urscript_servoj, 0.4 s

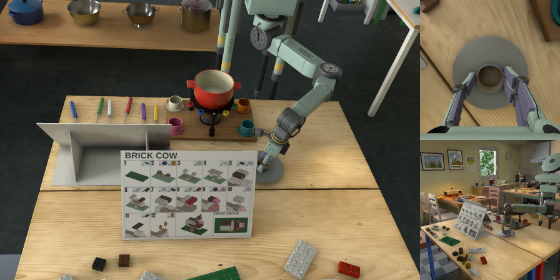R joints -37 90 85 81 81 92 77, 795 -72 38, -9 -15 -98, -85 52 0, 57. Torso joints 591. Base. Camera 1750 -464 1139, -69 12 -71, 8 99 9
servoj([-0.6454, 1.5715, 1.4920, 1.4152, 1.4120, 1.6083, 1.3411])
rq_move(135)
set_torso([0.591])
set_base([0.000, 0.000, 0.0000])

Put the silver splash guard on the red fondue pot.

servoj([-0.6336, 1.6624, 1.4200, 1.3905, 1.3355, 1.6930, 1.3270])
rq_move(154)
